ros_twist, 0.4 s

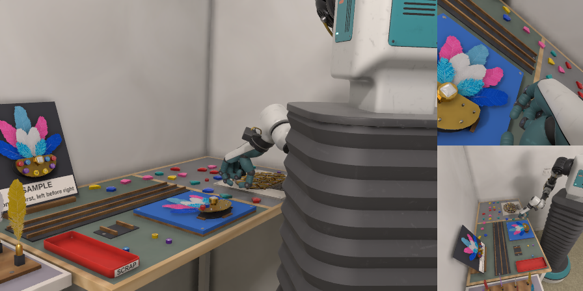R 210 -351 63, 0 0 -100, 74 -67 0, 10, tips 18 29 106, 18 64 108, 6 43 74, -10 41 66, -21 39 60. Base. Camera 365 809 391, -9 -98 -18, -100 8 4

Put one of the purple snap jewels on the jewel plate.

twist: {linear: {x: -0.002, y: 0.001, z: 0.001}, angular: {x: 0.00, y: 0.00, z: 0.00}}
gripper: {position: 0.009}
thumb: {thumb_x: 0.000, thumb_y: 0.000, thumb_z: 0.000}
index: {index_x: 0.000, index_y: 0.000, index_z: 0.000}
middle: {middle_x: 0.000, middle_y: 0.000, middle_z: 0.000}
ring: {ring_x: 0.000, ring_y: 0.000, ring_z: 0.000}
little: {little_x: 0.000, little_y: 0.000, little_z: 0.000}
cmd_vel: {linear: {x: -0.064, y: -0.083}, angular: {z: -0.573}}
